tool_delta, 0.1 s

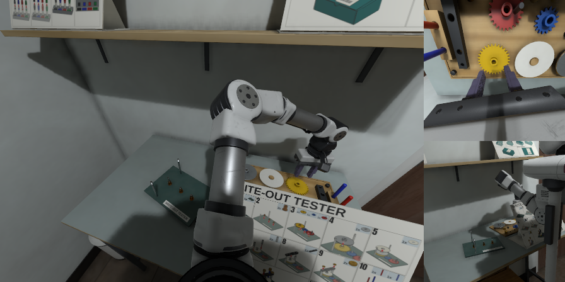R 380 484 385, 0 100 1, -100 0 8, 42. Base. Camera 1474, 0 63 78, 100 0 0

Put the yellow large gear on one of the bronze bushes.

R501500521500500500500 B500500500
